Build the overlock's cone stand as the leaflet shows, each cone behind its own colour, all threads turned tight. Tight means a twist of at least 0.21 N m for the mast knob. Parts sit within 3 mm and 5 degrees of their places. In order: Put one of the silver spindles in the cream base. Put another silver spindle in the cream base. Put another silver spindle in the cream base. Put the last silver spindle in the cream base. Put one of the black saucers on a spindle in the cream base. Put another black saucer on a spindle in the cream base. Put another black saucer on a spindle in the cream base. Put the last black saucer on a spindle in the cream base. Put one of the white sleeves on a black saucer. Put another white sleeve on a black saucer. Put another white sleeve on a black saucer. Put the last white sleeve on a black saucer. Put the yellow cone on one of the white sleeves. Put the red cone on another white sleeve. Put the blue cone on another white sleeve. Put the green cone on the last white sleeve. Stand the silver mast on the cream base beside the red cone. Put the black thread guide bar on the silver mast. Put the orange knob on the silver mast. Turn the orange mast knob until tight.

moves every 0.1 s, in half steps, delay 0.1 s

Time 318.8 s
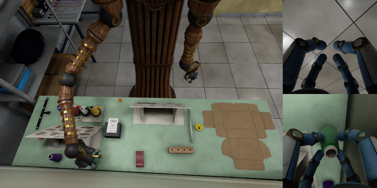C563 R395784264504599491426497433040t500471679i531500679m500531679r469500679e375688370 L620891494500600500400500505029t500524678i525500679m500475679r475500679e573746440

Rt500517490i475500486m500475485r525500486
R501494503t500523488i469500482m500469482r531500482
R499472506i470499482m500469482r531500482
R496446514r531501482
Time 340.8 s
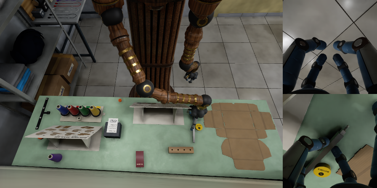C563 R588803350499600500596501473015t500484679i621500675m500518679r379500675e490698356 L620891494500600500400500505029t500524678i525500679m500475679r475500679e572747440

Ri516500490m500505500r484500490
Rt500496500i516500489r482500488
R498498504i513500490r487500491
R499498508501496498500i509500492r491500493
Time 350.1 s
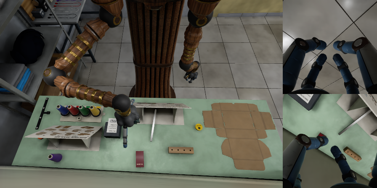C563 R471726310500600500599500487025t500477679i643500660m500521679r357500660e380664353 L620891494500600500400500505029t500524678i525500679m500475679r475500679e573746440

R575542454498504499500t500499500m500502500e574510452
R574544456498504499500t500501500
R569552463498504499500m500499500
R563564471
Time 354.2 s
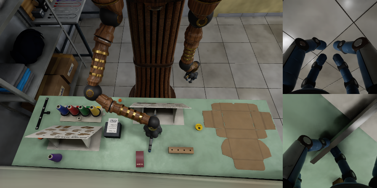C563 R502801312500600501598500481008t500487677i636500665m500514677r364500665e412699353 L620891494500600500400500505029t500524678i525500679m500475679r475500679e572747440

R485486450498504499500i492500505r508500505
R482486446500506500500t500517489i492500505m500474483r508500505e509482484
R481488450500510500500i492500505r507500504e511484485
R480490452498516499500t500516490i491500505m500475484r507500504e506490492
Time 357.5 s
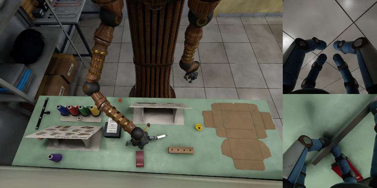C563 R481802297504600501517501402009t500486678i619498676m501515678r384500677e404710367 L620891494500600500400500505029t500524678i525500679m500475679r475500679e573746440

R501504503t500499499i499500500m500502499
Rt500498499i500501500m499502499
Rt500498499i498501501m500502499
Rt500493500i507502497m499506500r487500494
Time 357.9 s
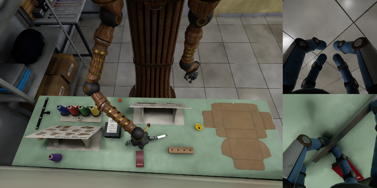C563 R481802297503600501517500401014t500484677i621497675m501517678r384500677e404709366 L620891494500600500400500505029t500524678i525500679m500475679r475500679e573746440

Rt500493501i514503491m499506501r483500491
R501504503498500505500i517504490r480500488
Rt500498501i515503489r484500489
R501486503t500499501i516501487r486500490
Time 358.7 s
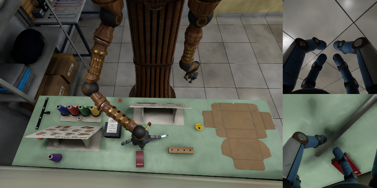C563 R482795298500600500517500401028t500476679i644500659m500523678r355500659e403707364 L620891494500600500400500505029t500524678i525500679m500475679r475500679e573746440

R581452520502494501500
R598474526500494500500e557494464
R602484528500494500500e566494466
R601488525500494500500e570496470
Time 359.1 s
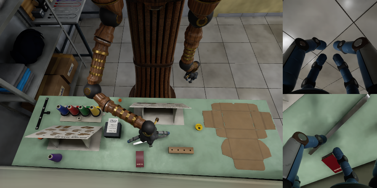C563 R501784302500600500521500402028t500476679i646500658m500523678r354500658e414704356 L620891494500600500400500505029t500524678i525500679m500475679r475500679e573746440

R596490525500494500500e570498474
R577492523501494498500e558498482
R554492517499496497500e540498489
R530496511
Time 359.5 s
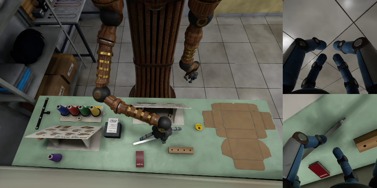C563 R520782307499600501525501403028t500476679i646500658m500523678r354500658e427703351 L620891494500600500400500505029t500524678i525500679m500475679r475500679e573746440

R511498505
hold
R497498501500498500500
hold
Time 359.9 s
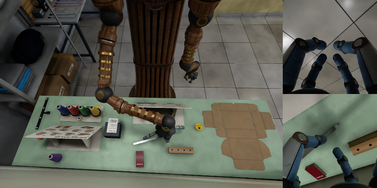C563 R523781308500600500526500403028t500476679i646500658m500523678r354500658e428703351 L620891494500600500400500505029t500524678i525500679m500475679r475500679e573746440

hold
R499522502500502500500
R501548503
R501560503500502500500
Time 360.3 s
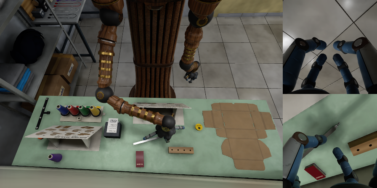C563 R523783308500600500526500403028t500476679i646500658m500523678r354500658e429704352 L620891494500600500400500505029t500524678i525500679m500475679r475500679e573746440

R502560501e513516510
R501554503e511514509
R499544502498502499500e509512510
R499536502
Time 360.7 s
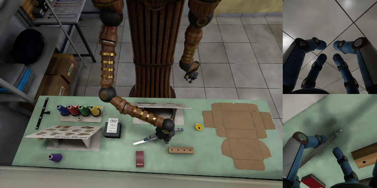C563 R523797308499600501525501403028t500476679i646500658m500523678r354500658e433708354 L620891494500600500400500505029t500524678i525500679m500475679r475500679e572747440

R499530502
R499516502
hold
R497502501
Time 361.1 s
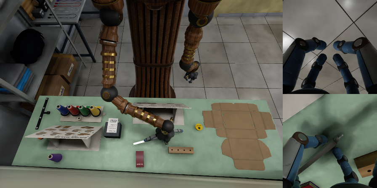C563 R524803308499600500524501403027t500477679i646500658m500523678r354500658e434710356 L620891494500600500400500505029t500524678i525500679m500475679r475500679e573746440

hold
Rt500502501m500499501
Rt500504500m500496500
Rt500505500
Rt500505500m500495500
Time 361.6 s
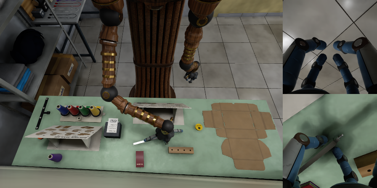C563 R523803308500600500524500403020t500481679i646500658m500520678r354500658e434710356 L620891494500600500400500505029t500524678i525500679m500475679r475500679e573746440

Rt500504500m500496500
Rt500504500m500496500
Rt500504500m500496500
R499502502t500500501m500496500
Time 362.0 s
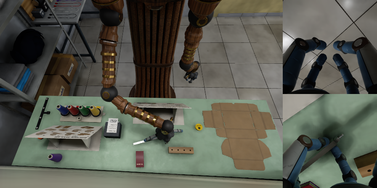C563 R523803308500600500524500403012t500485679i646500658m500517678r354500658e434710356 L620891494500600500400500505029t500524678i525500679m500475679r475500679e573746440

Rt500502499i499500501m500496498
Rt500506496i495500505m500490494r506500505
Rt500511493i493500506m500484490r508500506
Rt500511493i493500506r508500506
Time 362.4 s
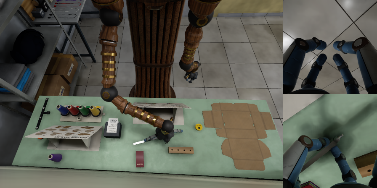C563 R523803308500600500524500403010t500486678i644500659m500515678r357500660e434710356 L620891494500600500400500505029t500524678i525500679m500475679r475500679e573746440

R497498501t500511494i490500508m500484491r508500506
R497478501i493500505r508500506
R496452500i494500504r508500505
R487430499r508500505e475478487
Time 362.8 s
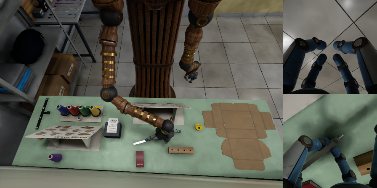C563 R523798308500600500524500403009t500486678i631500670m500514678r368500668e432709355 L620891494500600500400500505029t500524678i525500679m500475679r475500679e573746440

R481422498i496500502r508500505e470474484
R476420496i495500503r508500505e468474484
R472420494i494500503r509500505e467474485
R466422494i494500503r508500504e466474487
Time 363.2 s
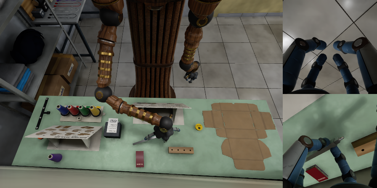C563 R519783307500600499524499403009t500486678i627500672m500514678r376500673e427705353 L620891494500600500400500505029t500524678i525500679m500475679r475500679e573746440

R459426493e465474491
R454430491i495500502r504500502e461474494
R450432489i495500502e461474494
R446436489i495500502e458476497
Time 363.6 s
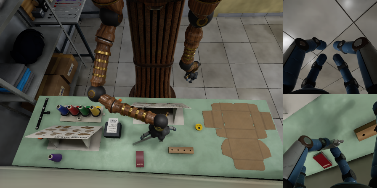C563 R509766304500600499524499403009t500486678i619500675m501514678r384500677e415698351 L620891494500600500400500505029t500524678i525500679m500475679r475500679e573746440

R440440487e454474499
R437446485e455476502
R432452485e454476506
R430458484e452478509
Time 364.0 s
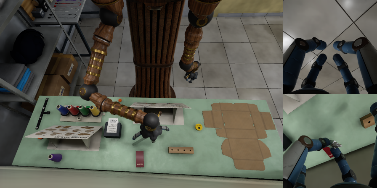C563 R497755301500600500524499403009t500486678i617500676m501514678r384500677e407694351 L620891494500600500400500505029t500524678i525500679m500475679r475500679e573746440

R427462483e453480512
R424468484e452482514
R422474483e453482517
R420480482e454484519
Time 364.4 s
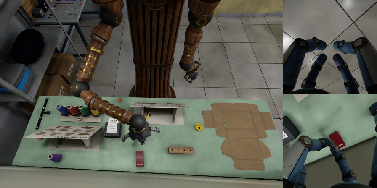C563 R478747297500600500524500403009t500486678i617500676m501514678r384500677e393689356 L620891494500600500400500505029t500524678i525500679m500475679r475500679e573746440

R420484482e456486520
R422490483e460488522
R427496483e464490521
R442498487e473492516
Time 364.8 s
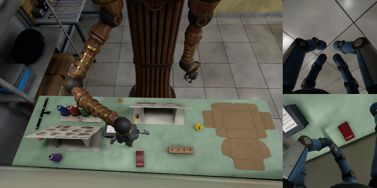C563 R461745292500600500524500403009t500486678i617500676m501514678r384500677e384687361 L620891494500600500400500505029t500524678i525500679m500475679r475500679e573746440

R461500494e483494510
R482498496
R496498500
hold
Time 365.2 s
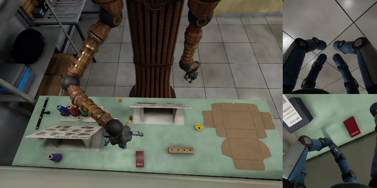C563 R456745291500600500524500403009t500486678i617500676m501514678r384500677e381686363 L620891494500600500400500505029t500524678i525500679m500475679r475500679e573746440

hold
hold
hold
hold
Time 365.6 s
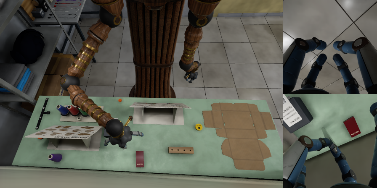C563 R456745291500600500524500403009t500486678i617500676m501514678r384500677e381686363 L620891494500600500400500505029t500524678i525500679m500475679r475500679e573746440

R504498502
hold
hold
hold
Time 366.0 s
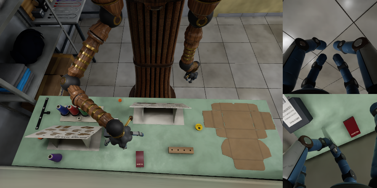C563 R456745291500600500524500403009t500486678i617500676m501514678r384500677e382686362 L620891494500600500400500505029t500524678i525500679m500475679r475500679e573746440

R499494502501500494500i499500501m498484491
R497492501503500488500
R495494502505500485500
R497496503505500485500
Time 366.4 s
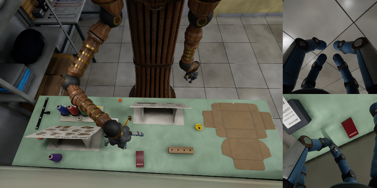C563 R456745291506600502524500403009t500486678i616500677m500514678r384500677e381687364 L620891494500600500400500505029t500524678i525500679m500475679r475500679e573746440

R497496501505500485500
R497496501503500484500
R497496501503500484500
R497496501504500486500
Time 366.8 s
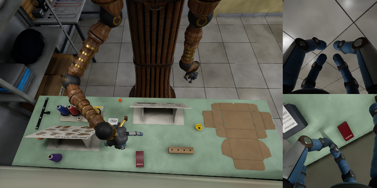C563 R456744291520598505524500403009t500486678i616500677m500514678r384500677e379691369 L620891494500600500400500505029t500524678i525500679m500475679r475500679e573746440

R499498502503500488500m500484491
R499500502502500490500
hold
hold
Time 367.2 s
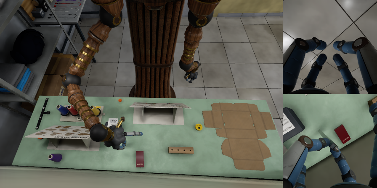C563 R456744291526596507524501403009t500486678i616500677m500514678r384500677e379693370 L620891494500600500400500505029t500524678i525500679m500475679r475500679e573746440

hold
hold
R501500503
R499502502
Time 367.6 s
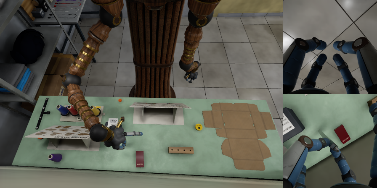C563 R456745291526596507524501403009t500486678i616500677m500514678r384500677e379693370 L620891494500600500400500505029t500524678i525500679m500475679r475500679e573746440

R499502502
hold
R501500503
hold
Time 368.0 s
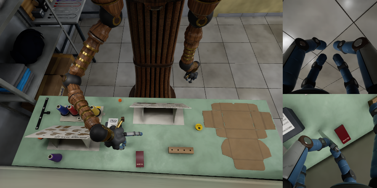C563 R455745291526596507524501403009t500486678i616500677m500514678r384500677e379694371 L620891494500600500400500505029t500524678i525500679m500475679r475500679e573746440

hold
R499498502
R496498500
R491498500
R488498501498500499500
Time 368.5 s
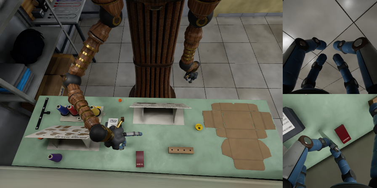C563 R454745291526596507524501403009t500486678i616500677m500514678r384500677e378693371 L620891494500600500400500505029t500524678i525500679m500475679r475500679e573746440

R486498502m501484490e490496507
R486500502e490496507
R486500502e493498506
R488500503498500499500e493500506
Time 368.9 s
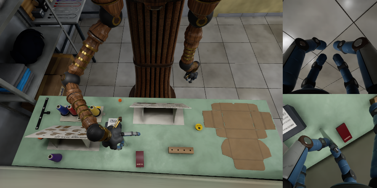C563 R451745291527596506524500403009t500486678i616500677m501514678r384500677e377693373 L620891494500600500400500505029t500524678i525500679m500475679r475500679e573746440

R490500502
R495500502
hold
hold
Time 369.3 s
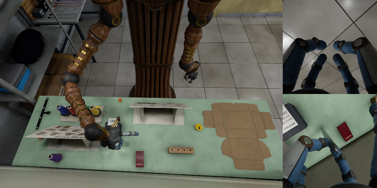C563 R450745291527596506524499403010t500486678i616500677m501515678r384500677e376693374 L620891494500600500400500505029t500524678i525500679m500475679r475500679e572747440

Rt500508495m500488493
Rt500503499m500496498
Rt500499500m500501500
R499498502t500499500m500501500
Rt500498500m500502500
Rt500498500m500502500
Rt500494500i506500497m500505500r494500497
Ri517500491r483500491
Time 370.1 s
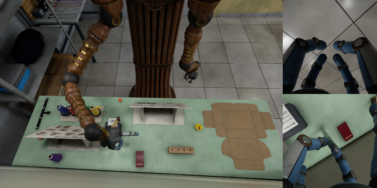C563 R450745291527596506524499403015t500483679i616500677m501517678r384500677e375693374 L620891494500600500400500505029t500524678i525500679m500475679r475500679e572747440

Ri517500490r480500489
Ri516500490r482500488
R501498503499500502500t500499500i513500490m499501500r488500491
R504498502498500505500i512500490
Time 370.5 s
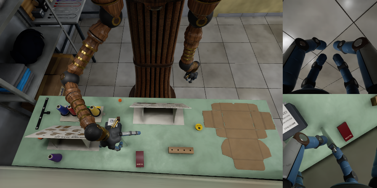C563 R450745291527596506524499403023t500478679i636500665m501521678r364500666e375693374 L620891494500600500400500505029t500524678i525500679m500475679r475500679e572747440

R505498502498500510500i509500493
R507498503497500516500i506500495r494500495
R509498504497500523500
R511498505496500524500
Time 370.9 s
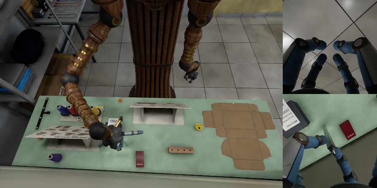C563 R450745291515599503525500403024t500478678i645500659m500522678r360500663e377690370 L620891494500600500400500505029t500524678i525500679m500475679r475500679e572747440

R511498505494500524500i502500498r495500496
R507498503496502520500i504500496r495500496
R505498502497500512500r495500496
R503500503499500506500
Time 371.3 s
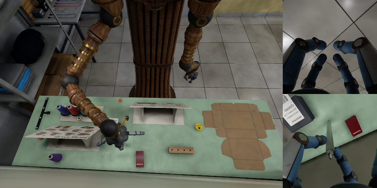C563 R452745291502600500524500403024t500478678i643500660m500522678r356500659e379688366 L620891494500600500400500505029t500524678i525500679m500475679r475500679e572747440

hold
Ri503500497
hold
Rt500502500m500498500
Rt500504500m500496500
Rt500504500
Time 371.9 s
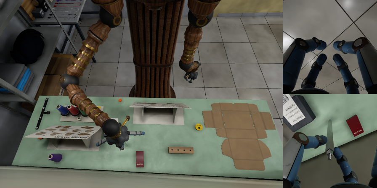C563 R452746291500600500524500403024t500478679i642500661m500521678r354500657e379687365 L620891494500600500400500505029t500524678i525500679m500475679r475500679e572747440

Rt500504500m500496500
Rt500504500m500496500
Rt500504500m500496500
Rt500504500m500495500
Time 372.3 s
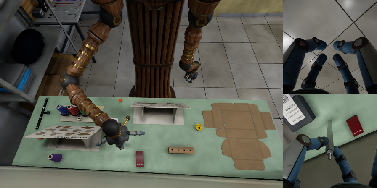C563 R452746291500600500524500403014t500483679i642500661m500517679r354500657e379687365 L620891494500600500400500505029t500524678i525500679m500475679r475500679e572747440

Rt500501500m500499500
Rt500509495i502500498m500487492r503500503
Rt500517488i498500501m500474482r507500506
R499496502t500523483i494500505m500466474r507500506
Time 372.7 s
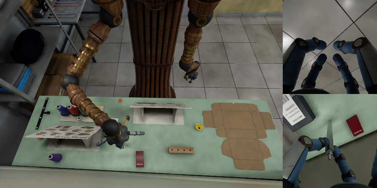C563 R452746291500600500524500403009t500486679i642500662m500515678r355500658e379687365 L620891494500600500400500505029t500524678i525500679m500475679r475500679e572747440

R501476503i493500505m500467476r508500506
R501452503t500522485i494500504r508500506e492470488
R498426504i496500503r508500506e479434478
R495408507500502500500i499500501r508500505e473418477
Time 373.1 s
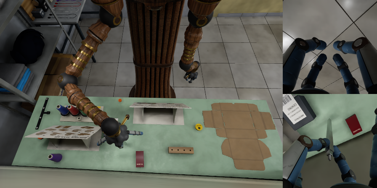C563 R452736291500600500524500403007t500487677i628500672m500514678r366500667e377680362 L620891494500600500400500505029t500524678i525500679m500475679r475500679e573746440

R484406517500506500500r508500505e464410488
R468410527500512500500r508500505e449404506
R452420540501520498500r508500505e443416525
R441432548503526499500e443440540
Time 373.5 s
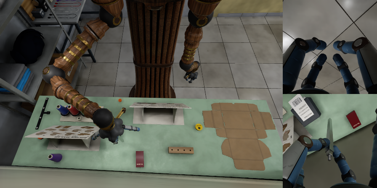C563 R447719295500600499517499401007t500487677i630500671m500514678r374500672e370664362 L620891494500600500400500505029t500524678i525500679m500475679r475500679e573746440

R441442550503526499500e446432544
R447448546503522499500e452442544
R460460537502516501500e466470537
R474474524502512501500e481490524
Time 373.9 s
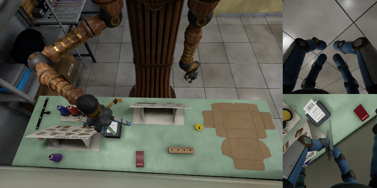C563 R434706306500600499498499400007t500487677i630500671m500514678r379500675e356650374 L620891494500600500400500505029t500524678i525500679m500475679r475500679e573746440

R488486512e491494511
Re497496503
hold
R502498501500500500500
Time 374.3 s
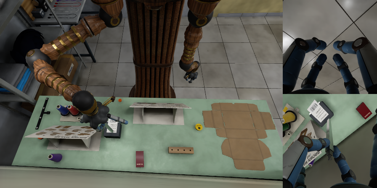C563 R432705307500600500496500400007t500487677i630500671m500514678r379500675e355649375 L620891494500600500400500505029t500524678i525500679m500475679r475500679e573746440

hold
B498495500
B494486500
B491476500
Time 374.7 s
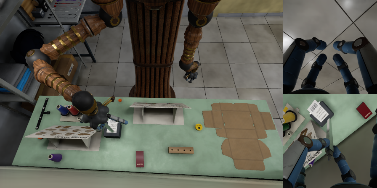C563 R431705308500600500496500400007t500487677i630500671m500514678r379500675e354649376 L619892494500600500400500505029t500524678i525500679m500475679r475500679e572746440

B487467500
B484459500
Rt500521486i499500500m501467475 B481452500
B479446500
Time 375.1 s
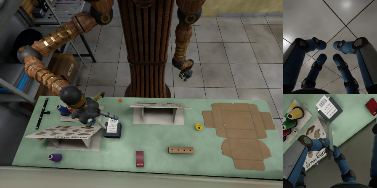C563 R412705316500600500495500400007t500487677i629500671m500514678r379500675e335649384 L600891503500600500400500505029t500524678i525500679m500475679r475500679e553746449

B477443500
Ri495500503 B476440500
Ri493500504 B476439500
B476439500
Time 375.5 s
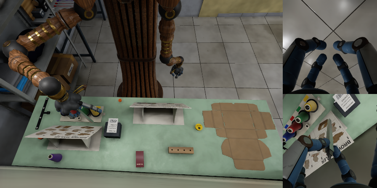C563 R386705328500600500496500400007t500487677i625500673m500514678r379500675e309649396 L575891514500600500400500505029t500524678i525500679m500475679r475500679e527746460

B477441499
B478445499
Ri498500501 B480451500
B483457500
